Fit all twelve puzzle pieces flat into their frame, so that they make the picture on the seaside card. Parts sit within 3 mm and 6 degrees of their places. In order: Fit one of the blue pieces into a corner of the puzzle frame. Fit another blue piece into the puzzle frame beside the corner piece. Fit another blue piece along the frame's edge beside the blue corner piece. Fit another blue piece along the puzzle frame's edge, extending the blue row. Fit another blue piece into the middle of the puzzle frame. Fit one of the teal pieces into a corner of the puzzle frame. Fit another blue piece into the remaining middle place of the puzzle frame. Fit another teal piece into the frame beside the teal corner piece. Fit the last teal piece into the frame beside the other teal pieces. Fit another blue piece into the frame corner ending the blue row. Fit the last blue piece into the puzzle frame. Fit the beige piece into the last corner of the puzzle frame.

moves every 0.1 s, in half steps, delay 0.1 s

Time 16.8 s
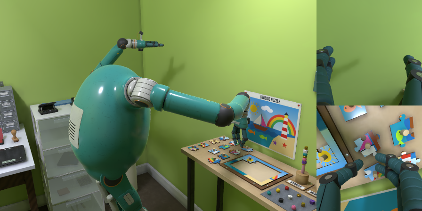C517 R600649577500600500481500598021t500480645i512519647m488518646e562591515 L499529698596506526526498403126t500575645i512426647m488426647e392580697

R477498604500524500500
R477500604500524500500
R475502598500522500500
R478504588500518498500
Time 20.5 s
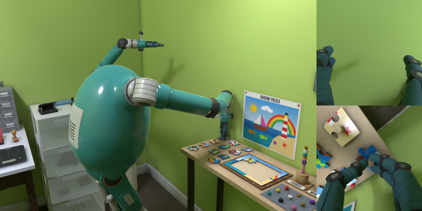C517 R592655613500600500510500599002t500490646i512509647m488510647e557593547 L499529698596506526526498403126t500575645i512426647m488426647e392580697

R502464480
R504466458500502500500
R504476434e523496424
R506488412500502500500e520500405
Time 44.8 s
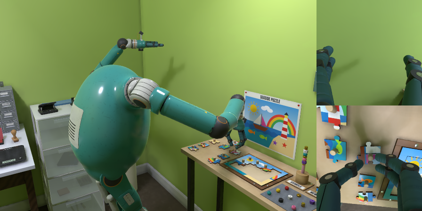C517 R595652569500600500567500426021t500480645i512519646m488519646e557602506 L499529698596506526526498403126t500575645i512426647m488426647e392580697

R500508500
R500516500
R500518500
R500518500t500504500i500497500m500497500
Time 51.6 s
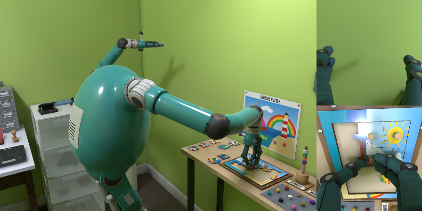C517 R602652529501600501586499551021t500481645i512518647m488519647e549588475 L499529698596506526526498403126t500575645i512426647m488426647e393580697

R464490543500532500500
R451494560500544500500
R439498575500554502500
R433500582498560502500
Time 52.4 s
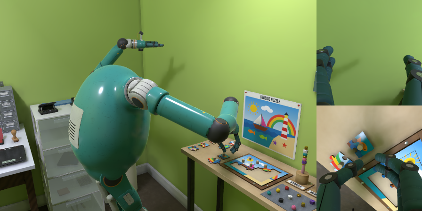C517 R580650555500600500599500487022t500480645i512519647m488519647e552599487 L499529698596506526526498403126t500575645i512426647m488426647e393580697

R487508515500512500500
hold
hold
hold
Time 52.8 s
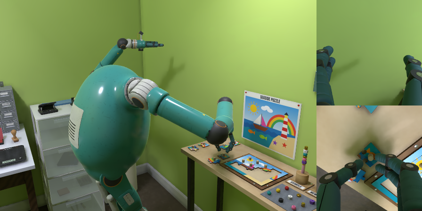C517 R578651558500600500598500479022t500480645i512519647m488519647e552601488 L499529698596506526526498403126t500575645i512426647m488426647e393580697

R500508500
R500518500e500500500
R498520500500500502500
R500516500t500504500i500496500m500496500
R500516500t500501500i500499500m500499500 L500500500
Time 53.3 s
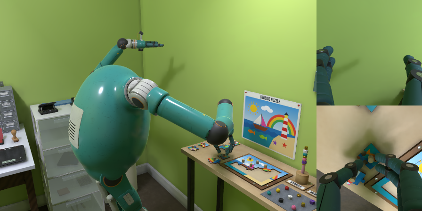C517 R577655558500600500598500479021t500480645i512518647m488519647e552601488 L499529698596506526526498403126t500575645i512426647m488426647e393580697

R500512502t500501500i500499500m500499500
R500506502t500501500i500499500m500499500
hold
Rt500503500i500497500m500497500
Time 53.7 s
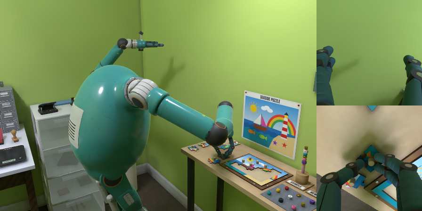C517 R577657558500600500598500479018t500482645i512517647m488517647e551602488 L499529698596506526526498403126t500575645i512426647m488426647e393580697

Rt500501500i500499500m500499500
Rt500503500i500497500m500497500
Rt500505500i500495500m500495500
hold
Rt500505500i500495500m500495500
Rt500505500i500495500m500495500
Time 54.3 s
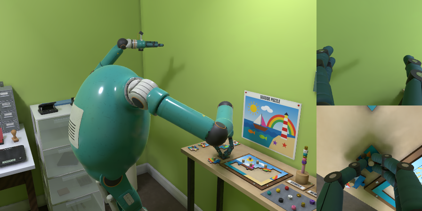C517 R577657558500600500598500479006t500489645i512511647m488511647e551602488 L499529698596506526526498403126t500575645i512426647m488426647e393580697

Rt500503500i500495500m500495500
Rt500501499i500499499m500499499
Rt500502499i500499499m500499499
hold
Rt500502499
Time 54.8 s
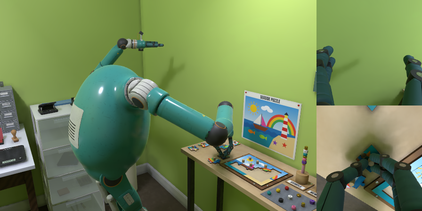C517 R578657558500600500598500479002t500490646i512509647m488510647e551602488 L499529698596506526526498403126t500575645i512426647m488426647e393580697

hold
hold
R500490500
R500478500500498500500
R500466498500492500500
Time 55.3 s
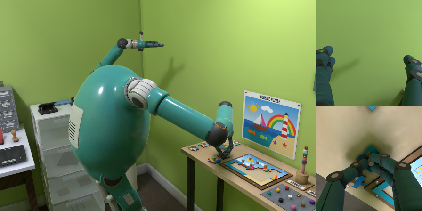C517 R577655558500600500598500480002t500490645i512509647m488510647e552601488 L499529698596506526526498403126t500575645i512426647m488426647e393580697

R503464494500482500500
R505470488500466500500
R505480484500454500500
R506490482500442500500
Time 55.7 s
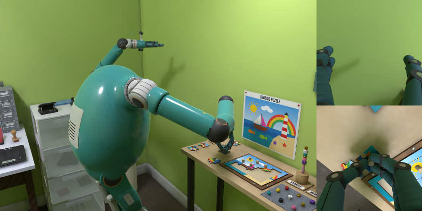C517 R578649557500600500600500498002t500490645i512509647m488510647e553596486 L499529698596506526526498403126t500575645i512426647m488426647e393580697

R508496483500434500500
R508500481500432500500
R508500481500430502500
R508500479500430502500
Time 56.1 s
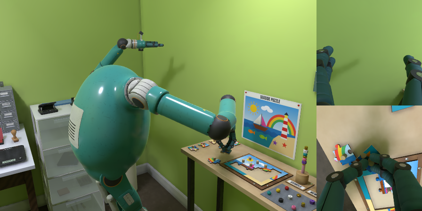C517 R580648553500600500589500545002t500490645i512509647m488510647e552592483 L499529698596506526526498403126t500575645i512426647m488426647e393580697

R510500481500430500500
R508500481500432500500
R508500479500432500500
R510500479502430500500
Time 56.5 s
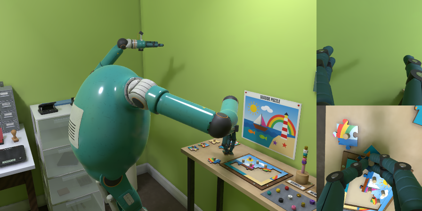C517 R581648549500600500560500580002t500490645i512509647m488510647e552590480 L499529698596506526526498403126t500575645i512426647m488426647e393580697

R508500481500430502500
R508500481500430500500
R510500483500430500500
R510500481500430500500
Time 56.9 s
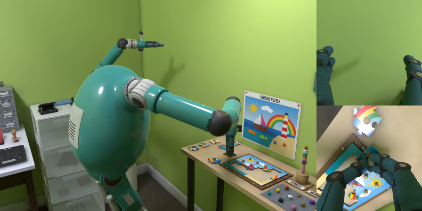C517 R583648545500600500512500599002t500490645i512509647m488510647e551586477 L499529698596506526526498403126t500575645i512426647m488426647e392580697

R510500481500432500500
R508500481500432500500
R508500483500430500500
R508500483500430500500
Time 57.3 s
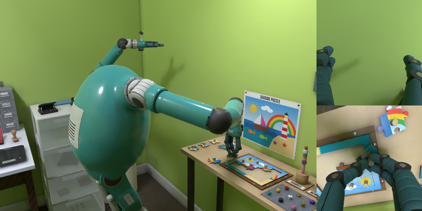C517 R585648540500600500455500589002t500490645i512509647m488510647e550583474 L499529698596506526526498403126t500575645i512426647m488426647e393580697

R510500483500430502500
R508500483500430502500
R508500483500432500500
R508502483500438500500
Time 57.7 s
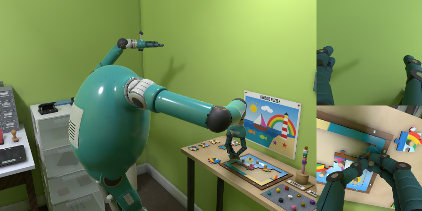C517 R587648536500600500416500555002t500490645i512509647m488510647e549580472 L499529698596506526526498403126t500575645i512426647m488426647e393580697

R507502487502446500500
R505504490502460500500
R503510494500474500500
R500520496
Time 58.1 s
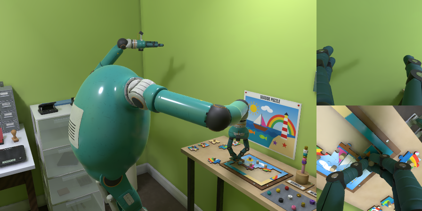C517 R588649533500600500402500522002t500490645i512509647m488510647e548580471 L499529698596506526526498403126t500575645i512426647m488426647e393580697

R500528498500496500500
R500520500
hold
hold
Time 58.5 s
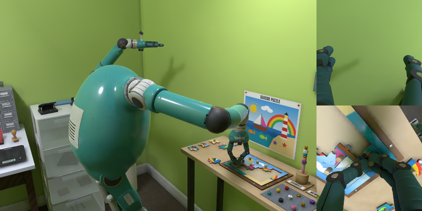C517 R588653533500600500402500518002t500490645i512509647m488510647e548582471 L499529698596506526526498403126t500575645i512426647m488426647e393580697

R500500500
hold
R500502500
R500504500500502500500
R500506500
R500506500
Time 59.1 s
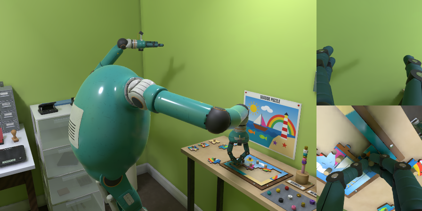C517 R588653533500600500402500519002t500490645i512509647m488510647e548582471 L499529698596506526526498403126t500575645i512426647m488426647e393580697

R500508500
R500508500
R500510498
R500510498
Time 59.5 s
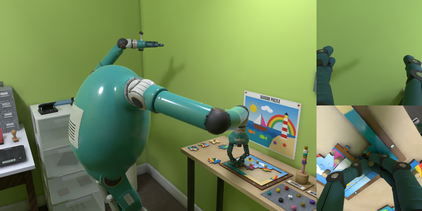C517 R588655533500600500402500519002t500490645i512509647m488510647e548583471 L499529698596506526526498403126t500575645i512426647m488426647e393580697

R500508500
hold
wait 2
Rt500501500i500500499
Rt500498500i500503500m500502500
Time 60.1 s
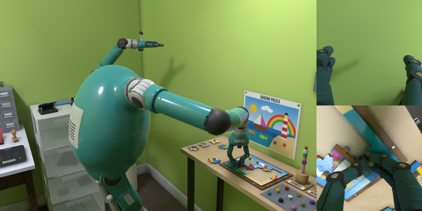C517 R588656533500600500402500519002t500490645i512508646m488509647e548583472 L499529698596506526526498403126t500575645i512426647m488426647e393580697

Rt500495500i500506500m500505500
Rt500494500i500506501m500506500
Ri500505500
hold
Ri500501500
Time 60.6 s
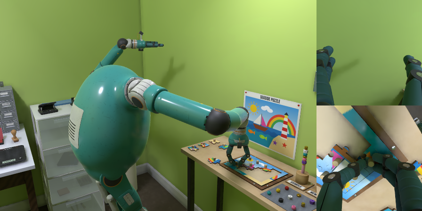C517 R588657533500600500402500519014t500484645i512515646m488515647e548583472 L499529698596506526526498403126t500575645i512426647m488426647e393580697

hold
R500490500t500496500i500503500m500503500
R500472500
R496466502t500497500
R487474507
